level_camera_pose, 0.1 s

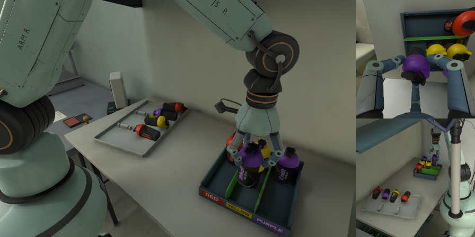R 161 337 366, -1 100 0, 92 1 40, 54, tips 0 -34 146, 31 17 146, -31 18 146. Base. Camera 516, -3 51 86, 100 5 0
R540584342499600500592501540054t500500500i500500500m500500500 B500500500

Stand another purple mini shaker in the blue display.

R554585339500600499584500555039t500510497i486493496m514493496
